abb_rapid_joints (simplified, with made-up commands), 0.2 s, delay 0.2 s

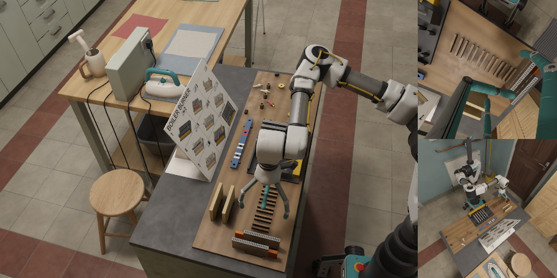R joints 110 21 -96 110 104 -86 5, 514 32 113, 0 -1 -100, 12 99 -1, 133, tips 0 53 154, 72 41 200, -71 41 200. Torso joints 303. Base. Camera 486 730 1202, 19 -64 -74, -98 -20 -7
MoveAbsJ [109.9,21.4,-95.6,110.4,103.7,-86.1,4.5], v10, fine, tool0;
g_MoveTo 132.8;
Set_thumb [0.0,53.1,154.3];
Set_index [71.7,41.3,199.9];
Set_middle [-71.4,41.4,199.6];
Set_torso [302.7];
Set_base [0.0,0.0,0.0];

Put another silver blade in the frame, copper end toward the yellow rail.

MoveAbsJ [107.7,12.4,-95.9,104.5,101.8,-84.2,7.6], v200, fine, tool0;
g_MoveTo 133.3;
Set_thumb [0.0,53.0,154.5];
Set_index [71.7,41.6,199.8];
Set_middle [-71.9,40.9,200.3];
Set_base [0.0,-0.1,0.0];
